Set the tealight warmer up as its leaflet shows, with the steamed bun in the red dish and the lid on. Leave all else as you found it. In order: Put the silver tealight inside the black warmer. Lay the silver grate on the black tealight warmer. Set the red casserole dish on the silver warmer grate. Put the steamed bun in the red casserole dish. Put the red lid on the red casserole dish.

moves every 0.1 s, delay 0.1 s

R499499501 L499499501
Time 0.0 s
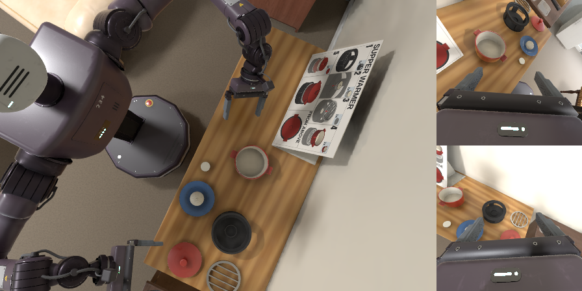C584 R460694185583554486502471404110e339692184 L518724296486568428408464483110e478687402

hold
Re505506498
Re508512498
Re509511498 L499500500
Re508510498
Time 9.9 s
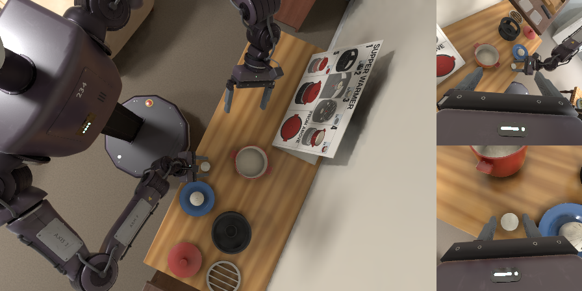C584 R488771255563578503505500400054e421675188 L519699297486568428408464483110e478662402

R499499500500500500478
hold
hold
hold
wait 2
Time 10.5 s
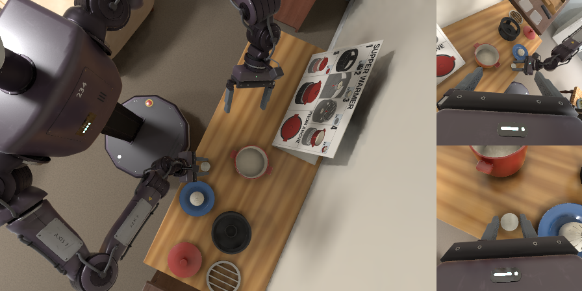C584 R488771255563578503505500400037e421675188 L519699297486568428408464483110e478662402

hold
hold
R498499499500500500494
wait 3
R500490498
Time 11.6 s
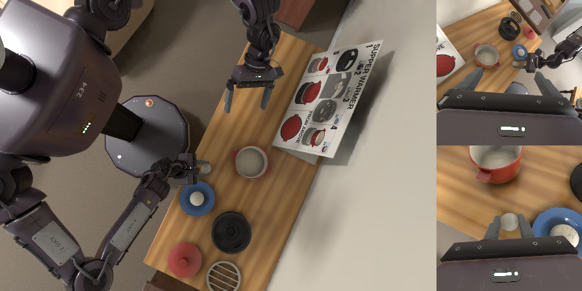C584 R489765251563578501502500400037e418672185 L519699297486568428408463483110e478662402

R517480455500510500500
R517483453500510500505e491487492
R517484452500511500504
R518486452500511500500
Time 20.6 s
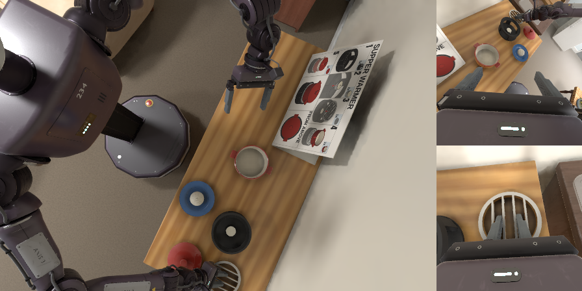C584 R505771147561574472458500409029e404672178 L519699296486568428408463483110e478661402

R498457515e489475490
R499461528500499500500
R499472541500498500500
R499485550500498500500
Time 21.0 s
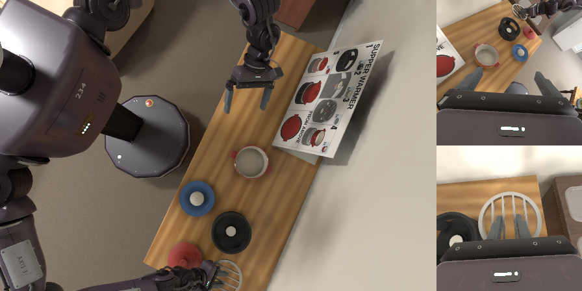C584 R505755156561574472459500409029e398662174 L518699296486568428408464483110e478661402

R500493552500498500500
R500499552500498500500
R499500548500498500500
R499499537500498500500
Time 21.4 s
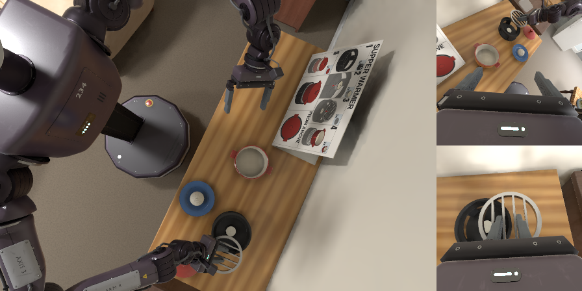C584 R505753179562574474461500408029e398662174 L519699297486568428408464483110e478661402

R499499525
R498500512
R499499504
hold
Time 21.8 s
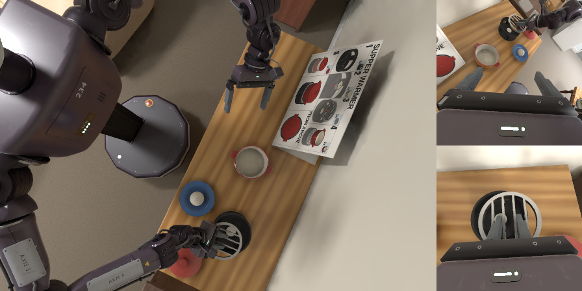C584 R505753188562574475463500407029e400663174 L519699297486568428408464483110e478661402

hold
R504500503e509499502
R510502507
R514503510
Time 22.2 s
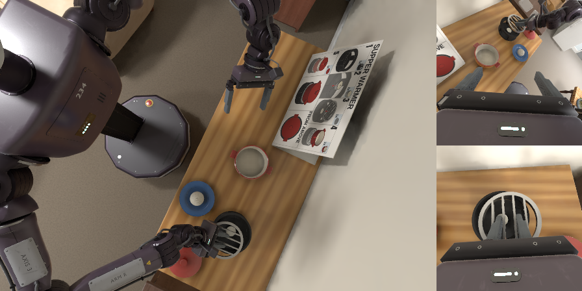C584 R507753189562574475463500407029e402663175 L518699296486568428408464483110e478661402

R514506511
R509509507
R503510503
R500510501
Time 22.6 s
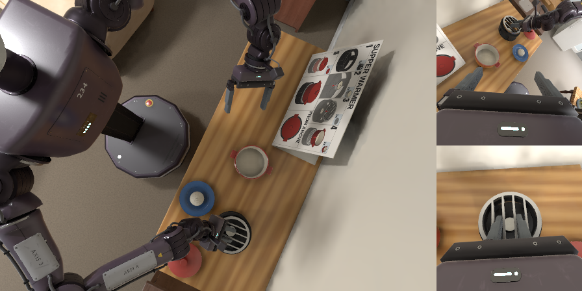C584 R512757192562575475463499407029e409665178 L519699297486568428408463483110e478662402

R499509501501499499500
R498506500
R498504499
hold
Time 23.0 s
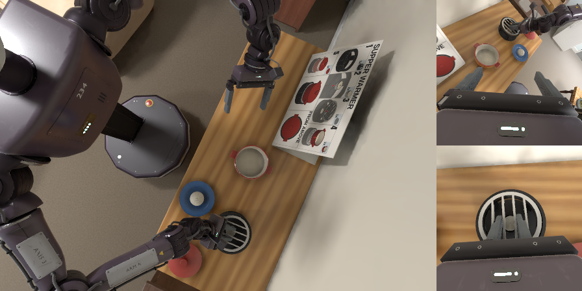C584 R512761193562574476464501407029e410667179 L519699297486568428408464483110e478662402

hold
R499500500500500500514
R499500500500500500508
hold
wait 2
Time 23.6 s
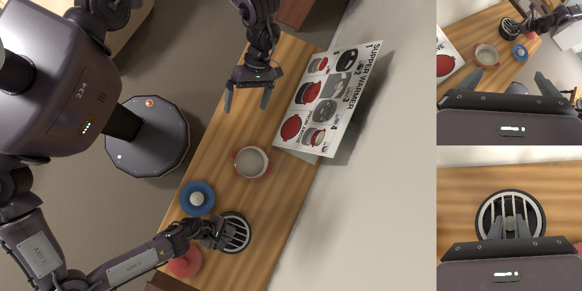C584 R512761192563574476464500407030e410668179 L519699297486568428408464483110e478662402

hold
hold
hold
R497490503
R497482509500499500492
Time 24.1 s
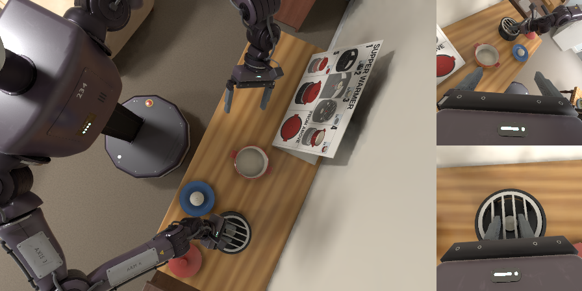C584 R512761193562574476464500407037e410668179 L519699297486568428408464483110e478662402

R502481523501494500500
R509485538502489500500
R514490548503486500500
R516494552503485499500e521499511
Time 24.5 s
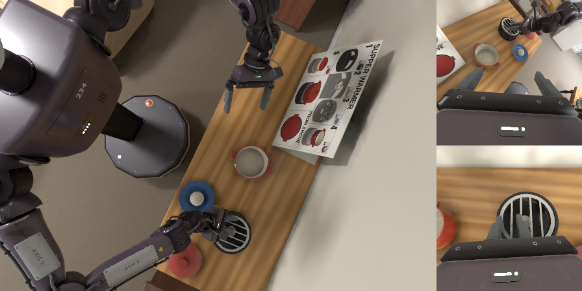C584 R515754205565575485474502403029e410665179 L518699297486568428408464483110e478662402

R517497553503484499500
R516498552503484499500
R515499551503485500500
R514499548502486500500
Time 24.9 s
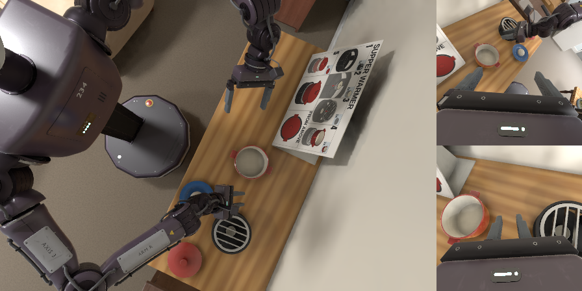C584 R522753229567574504498507400029e419666184 L519699297486568428408463483110e478661402

R510499536502489499500
R506500524502492499500
R502500511
R499499502500499500500
